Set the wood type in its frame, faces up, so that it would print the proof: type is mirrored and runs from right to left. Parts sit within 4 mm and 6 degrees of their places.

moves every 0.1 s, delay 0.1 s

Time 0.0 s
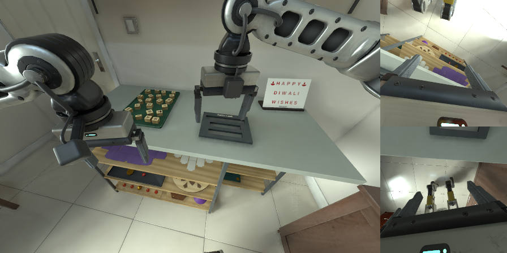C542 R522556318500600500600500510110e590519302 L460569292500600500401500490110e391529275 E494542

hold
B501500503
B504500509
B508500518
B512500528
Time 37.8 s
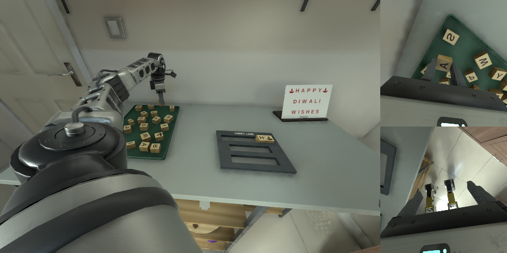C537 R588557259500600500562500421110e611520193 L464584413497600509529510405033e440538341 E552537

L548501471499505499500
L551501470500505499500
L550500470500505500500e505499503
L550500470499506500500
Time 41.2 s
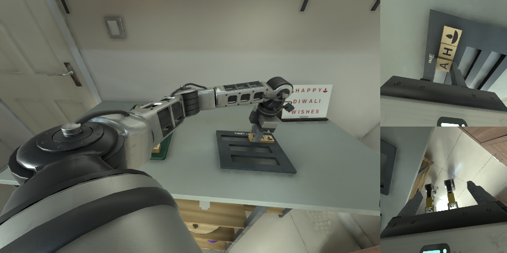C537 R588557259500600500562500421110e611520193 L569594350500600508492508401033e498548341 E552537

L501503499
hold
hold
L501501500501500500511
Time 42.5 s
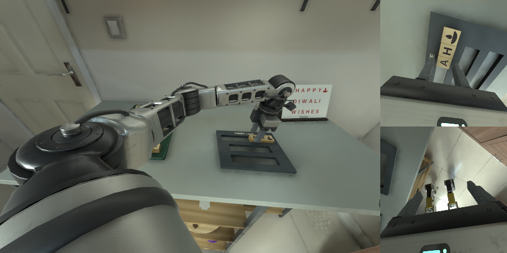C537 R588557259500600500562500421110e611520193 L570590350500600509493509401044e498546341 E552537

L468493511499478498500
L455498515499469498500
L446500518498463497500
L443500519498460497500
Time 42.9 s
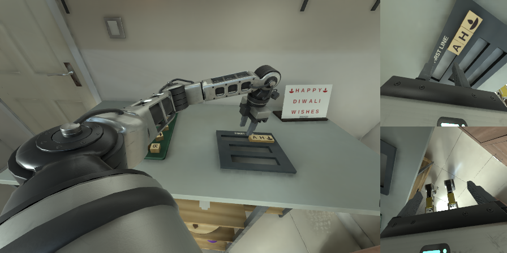C537 R588557259500600500562500421110e611520193 L557586355501600508525508403044e486546345 E552537

L442500519498459498500
L442500519498459498500
L442501520499459498500
L443501520499459499500
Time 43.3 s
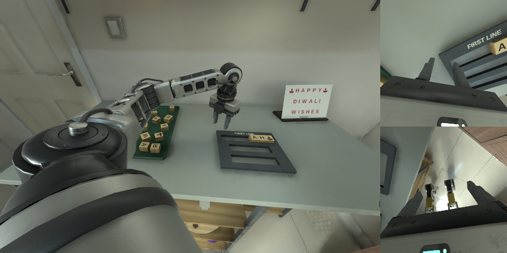C537 R588557259500600500562500421110e611520193 L531586363501600506576503435044e461546346 E552537

L443500519498459499500
L442499519498459498500
L441500519499459499500
L442500519499460499500
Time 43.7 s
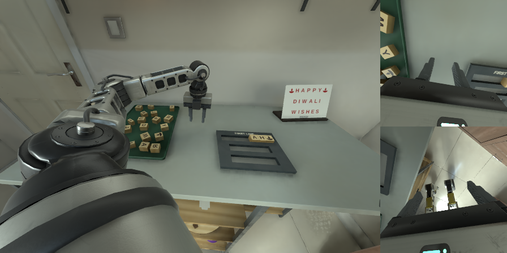C537 R588557259500600500562500421110e611520193 L503586372501600504600499499044e435539339 E552537

L443500520498460499500
L442500520498459499500
L443501519499460500500
L445503518499461500500
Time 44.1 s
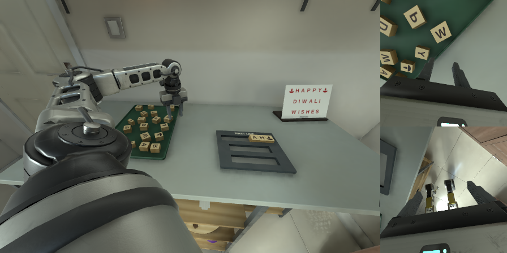C537 R588557259500600500562500421110e611520193 L480586380501600502586499551044e425533333 E552537

L452505515499466500500
L463507512499475500500e491497492
L477507508499484501500
L489505504500492501500
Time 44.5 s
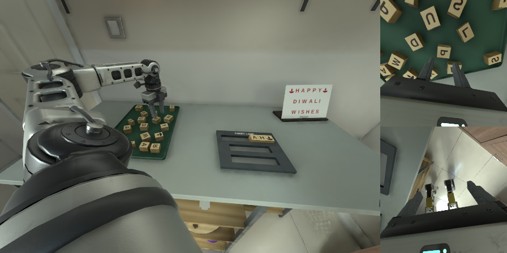C537 R588557259500600500562500421110e611520193 L459588387501600500548500588044e418529327 E552537

L496504501
L499502500500500500500
hold
L501500500
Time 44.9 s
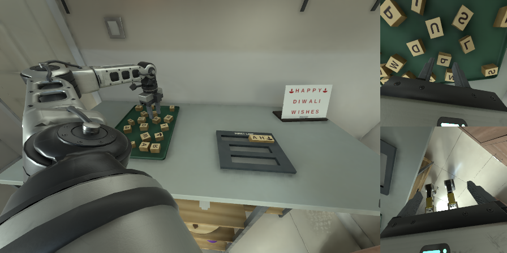C537 R588558259500600500562500421110e611520193 L457590387500600500544500590044e418529327 E552537

hold
hold
Le499504500
hold
Le499508501
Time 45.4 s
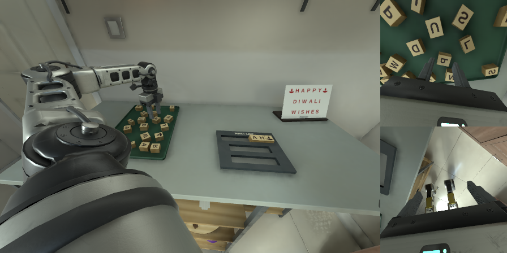C537 R588558259500600500562500421110e611520193 L457590387500600500544500590044e418531327 E552537

hold
Le499507501
hold
Le499505500
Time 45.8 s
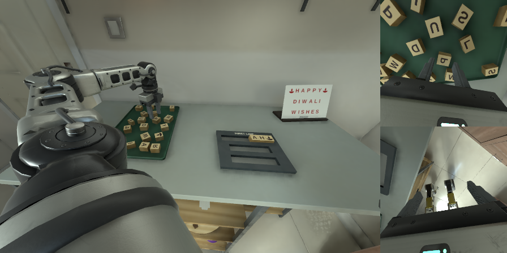C537 R588558259500600500562500421110e611520193 L457590387500600500544500590044e418533327 E552537

hold
hold
hold
hold
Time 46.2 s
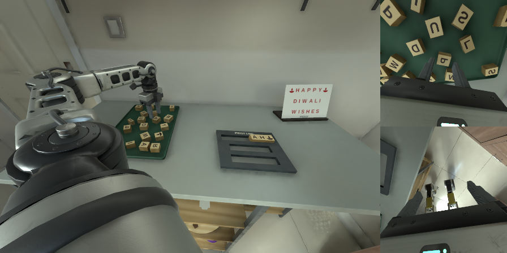C537 R588557259500600500562500421110e611520193 L457589387500600500544500590044e418534327 E552537

L500506500
L501511500
L501514500
L500514500
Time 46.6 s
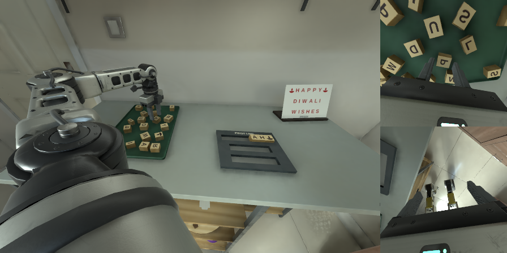C537 R588557259500600500562500421110e611520193 L457593387500600500544500590044e418534327 E552537

L500509500
L500504500500500500476
hold
hold
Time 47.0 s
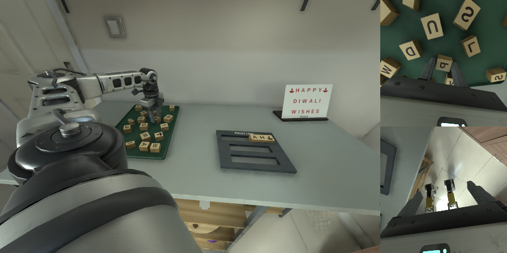C537 R588557259500600500562500421110e611520193 L457596387500600500544500590033e418534327 E552537

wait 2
L500499500
hold
L500496500
L500492500
L500482500
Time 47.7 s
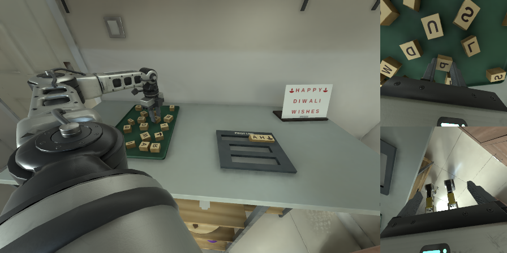C537 R588557259500600500562500421110e611520193 L457594387500600500544500590033e418533327 E552537

L501474500500501500500
L505477498500504500500
L512485496500509500500
L526493491500519500500
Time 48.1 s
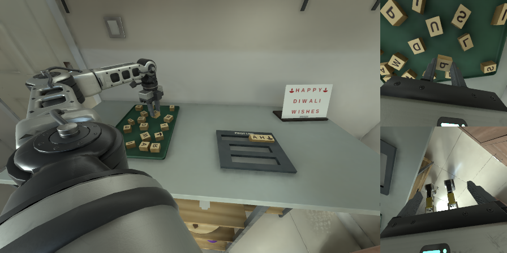C537 R588557259500600500562500421110e611520193 L458586387500600500547500588033e418533327 E552537

L539498487500529500500
L548500483500537500500
L554500481500541500500
L557500480500543500500
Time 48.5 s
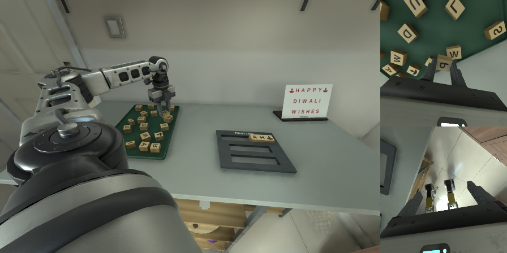C537 R588557259500600500562500421110e611520193 L476584381500600500583500556033e425534333 E552537

L557500480500543500500e529502519
Re500499500 L557500480499543500500e533499519
L557500480499543500500
L557500480500543499500
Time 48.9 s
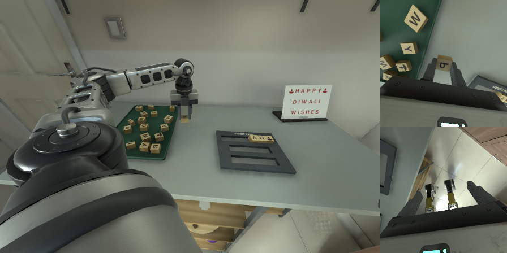C537 R588558259500600500562500421110e611520193 L498585373499600500600501502033e435536339 E552537

L557501480500543499500
L557500480500542500500
L557500480500542500500
L557500480500543499500
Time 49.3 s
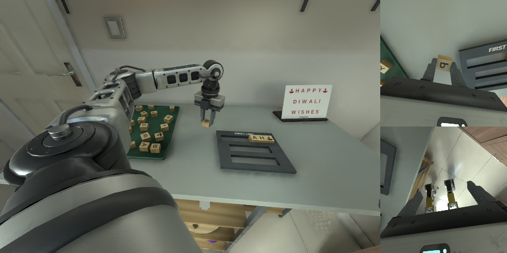C537 R588558259500600500562500421110e611520193 L523585364499600500581500441033e454536346 E552537

L556500480500543499500e551497503
L555502481500542500500
L552503482500540500500
L541505485500532499500
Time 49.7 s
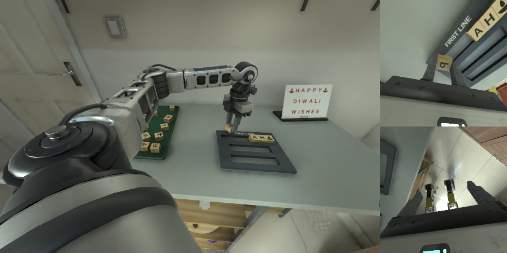C537 R588557259500600500562500421110e611520193 L548585356499600500529500404033e477536347 E552537

L529507490500523499500
L516507495500513499500
L507505498500505500500
hold
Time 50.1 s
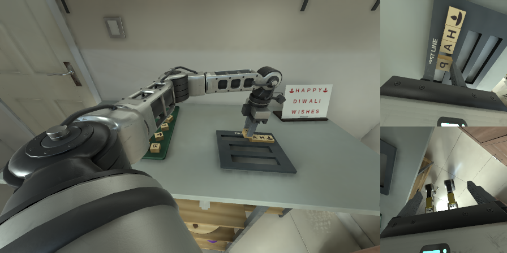C537 R588557259500600500562500421110e611520193 L562587351500600500493500400033e490537345 E552537

hold
L499500500
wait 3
L499501500
L498504500
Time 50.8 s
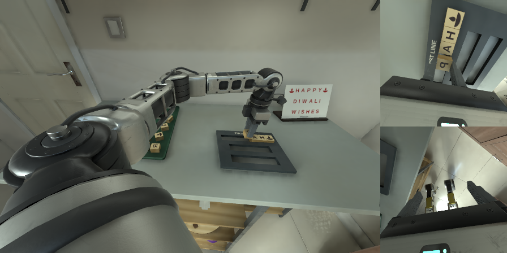C537 R588557259500600500562500421110e611520193 L562588351500600500492500400033e490537345 E552537

L499507500
L500509500
L501510500
L501510500
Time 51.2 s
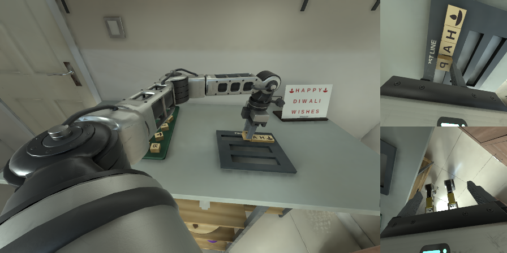C537 R588557259500600500562500421110e611520193 L561591351500600500492500400033e490538345 E552537

L501508500
L501506500
L502504500
L502503500
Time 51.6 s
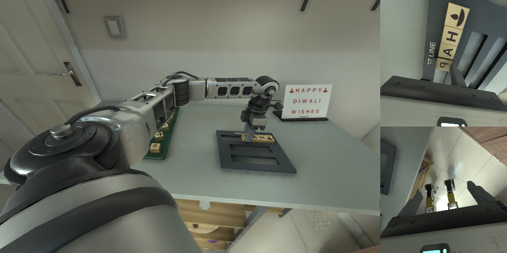C537 R588557259500600500562500421110e611520193 L562594351500600500492500400033e490540344 E552537

hold
hold
L500502500500500500511
hold
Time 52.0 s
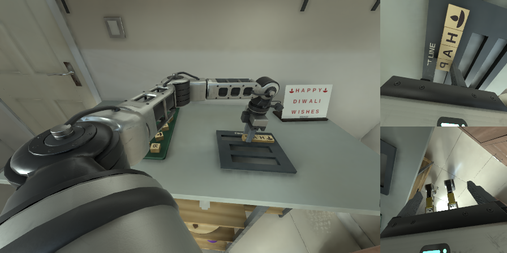C537 R588557259500600500562500421110e611520193 L562595351500600500492500400033e491540344 E552537

hold
hold
L500499500
L500497500
L499493500
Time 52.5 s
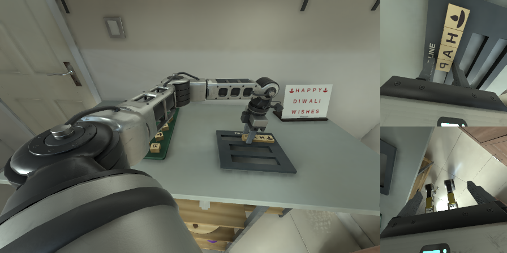C537 R588557259500600500562500421110e611520193 L562595351500600500492500400044e491540344 E552537

L498484500500499500500
L495477501500496500500
L483482502500487500500
L470491504500477500500
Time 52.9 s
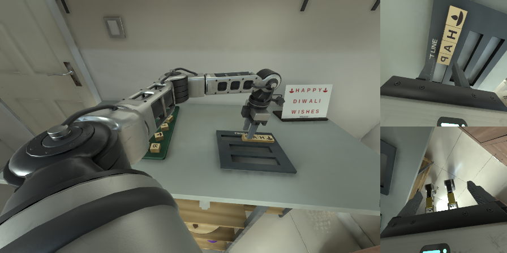C537 R588557259500600500562500421110e611520193 L559587351500600500501500400044e487537346 E552537

L456497506500467500500
L446499507500459500500
L440500508500455500500
L438500508500454500500
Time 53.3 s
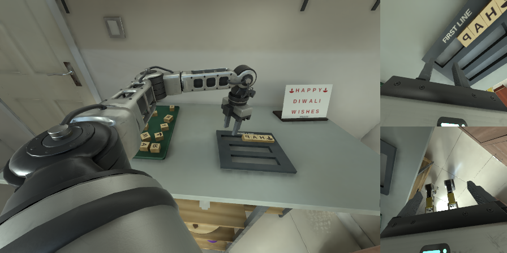C537 R588557259500600500562500421110e611520193 L537586354500600501556500417044e465537347 E552537

L438501508499453500500
L438501508499453500500
L438500509500453501500
L437500509500453501500
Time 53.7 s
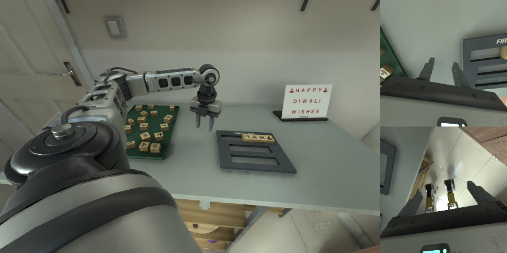C537 R588557259500600500562500421110e611520193 L510586358500600501596500473044e439536341 E552537

L438500508499453500500
L438500508499453500500
L438500508500453501500
L438500508500453501500e462496465
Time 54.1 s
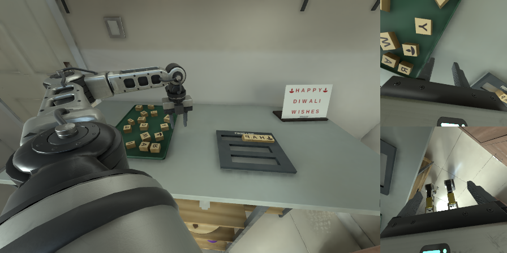C537 R588557259500600500562500421110e611520193 L486586361500600500594500534044e423534331 E552537

L438500508500454500500e467498464
L438500509500454500500e472499465
L438501509500453500500e478497468
L439501508500453500500e482497470
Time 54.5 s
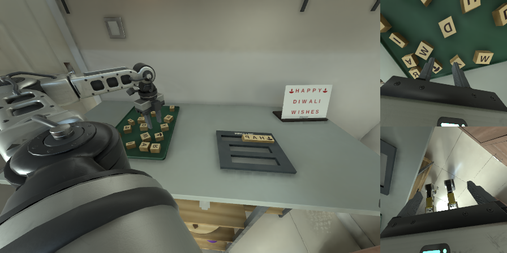C537 R588558259500600500562500421110e611520193 L455587365501600500541500591044e406533312 E552537

L440501508500455501500e486497474
L444502508500458501500e490500480
L455505506500466500500
L468506504500476500500
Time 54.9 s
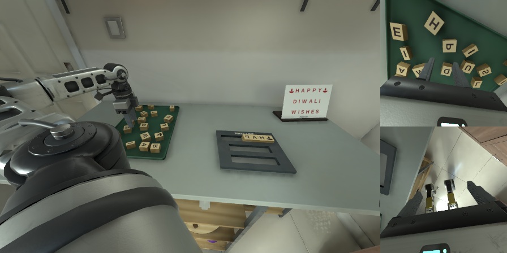C537 R588558259500600500562500421110e611520193 L431588368501600500480500598044e401533302 E552537

L482505502500487501500
L493504501500495501500
hold
L500501500500500500500
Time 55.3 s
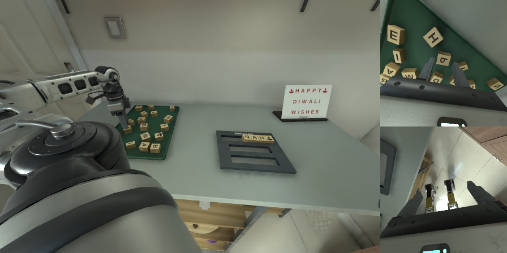C537 R588558259500600500562500421110e611520193 L426590368500600500468500595044e400532301 E552537

L500500500
hold
L500501500
L500505500
L501511500
L501514500
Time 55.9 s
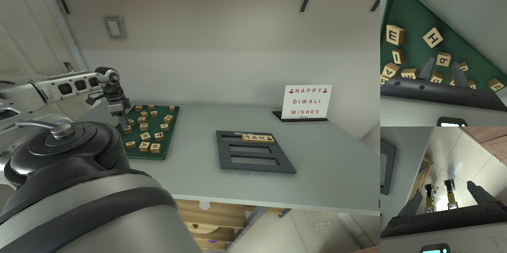C537 R588558259500600500562500421110e611520193 L426591368500600500468500595044e400532301 E552537

L500513500
L500508500
L500504500500500500476
hold
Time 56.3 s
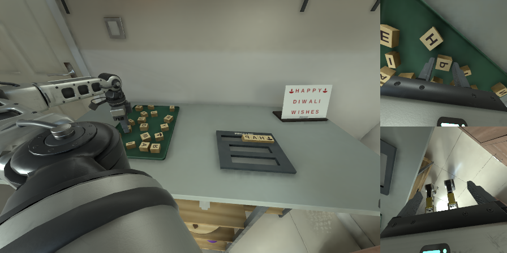C537 R588558259500600500562500421110e611520193 L427596368500600500468500595044e400533301 E552537

hold
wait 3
L500499500
L500496500
L500492500
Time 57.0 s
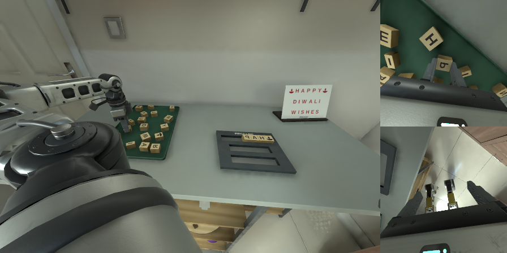C537 R588558259500600500562500421110e611520193 L427596368500600500468500595033e400532302 E552537

L500482500e499502498
L501474500500501500500
L506477499500505500500
L513486498500511500500
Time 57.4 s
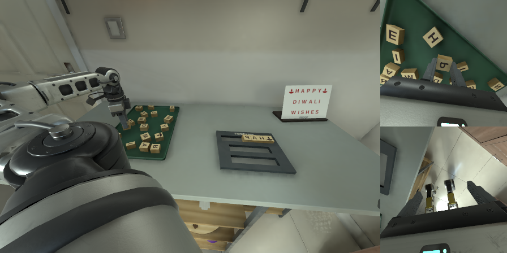C537 R588558259500600500562500421110e611520193 L427588368500600500469500595033e400532301 E552537

L528493496500522500500
L542498495500533500500
L553500493500541500500e511503522
L559500492500547500500e513505525
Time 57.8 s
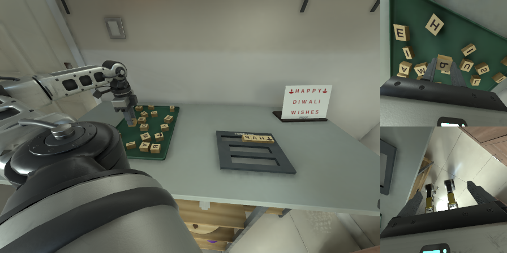C537 R588558259500600500562500421110e611520193 L438585367500600500500500600033e402532304 E552537

L562500492500549500500e518505531
L562500492499549500500
L562500492499550499500
L562500491500550499500
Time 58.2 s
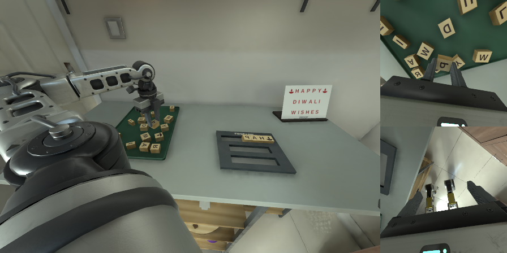C537 R588558259500600500562500421110e611520193 L465585363499600500566500575033e409533317 E552537

L562500491500549499500
L562500492500549500500
L562500492500549500500
L562500492500550499500
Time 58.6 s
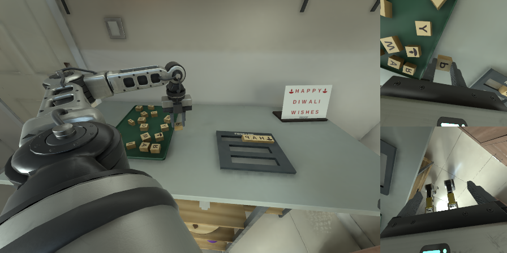C537 R588558259500600500562500421110e611520193 L495585359499600500600501500033e431535337 E552537

L562500492500550499500
L562500492500549500500
L562500492501549500500e556501516
L562500492501550499500e557497511
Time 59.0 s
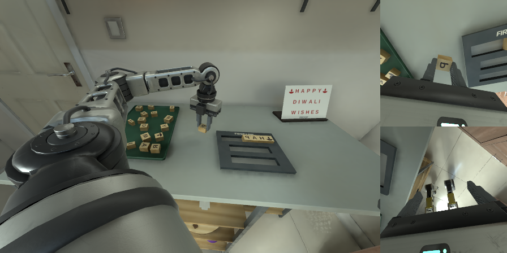C537 R588558259500600500562500421110e611520193 L519585356499600499579500439033e449538345 E552537

L560501492500549499500e556500505
L556503492500545500500e555501501
L545506494500536499500
L532507496500526499500
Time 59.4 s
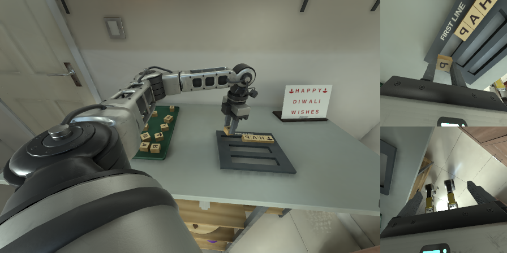C537 R588557259500600500562500421110e611520193 L545585353499600500519500402033e474537347 E552537

L517506498500515499500
L507505499500506500500
L502502500500502500500
hold
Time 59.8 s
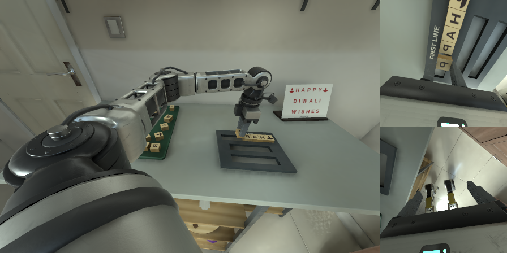C537 R588557259500600500562500421110e611520193 L554587351500600500492500400033e483537346 E552537

hold
hold
hold
L498500500
L498501500
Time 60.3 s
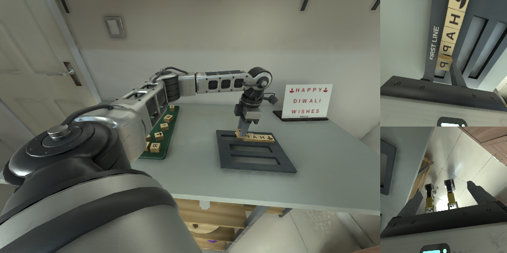C537 R588557259500600500562500421110e611520193 L554587351500600500492500400033e482537346 E552537

L498502500
L499503500
L500506500
L500509500
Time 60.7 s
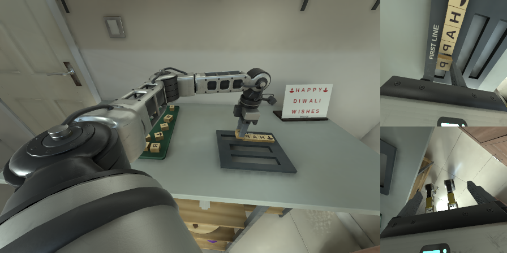C537 R588557259500600500562500421110e611520193 L554588351500600500492500400033e482537346 E552537

L500510501
L500510501
L501508500
L502506500
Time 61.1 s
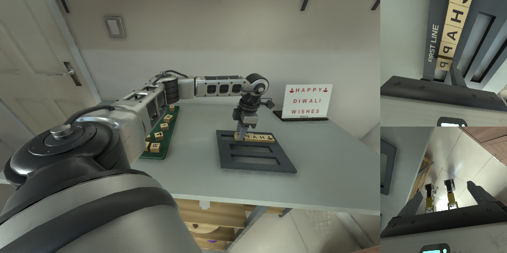C537 R588557259500600500562500421110e611520193 L554593351500600500492500400033e482539346 E552537

L502505500
hold
L501503500
hold
hold
L500500500
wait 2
